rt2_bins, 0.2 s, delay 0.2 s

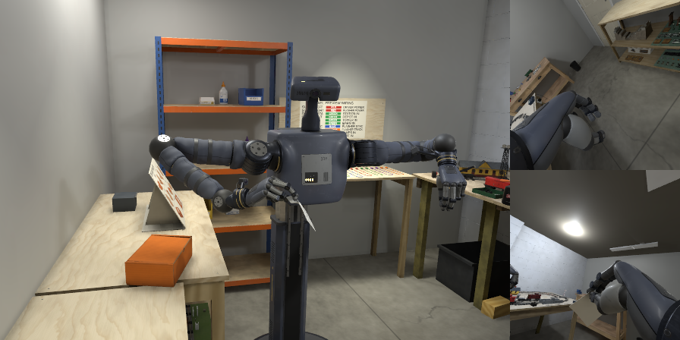R 388 -205 310, 43 84 -33, 49 9 87, 0, tips 14 45 121, 23 49 124, 5 54 123, -10 43 56, -22 42 51. L 392 343 247, 0 0 -100, -91 42 1, 24, tips 15 -27 125, 23 -66 126, 6 -67 126, -9 -40 66, -21 -39 60. Base. Camera 1379 -629 607, -94 29 -20, 29 96 1

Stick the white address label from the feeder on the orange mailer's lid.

0 128 128 128 128 128 128 255 128 128 128 128 128 128 128 128 128 128 128 128 128 128 128 128 128 128 128 128 128 191 128 128 128 128 128 128 128 128 128 128 128 128 128 128 128 146 128 128
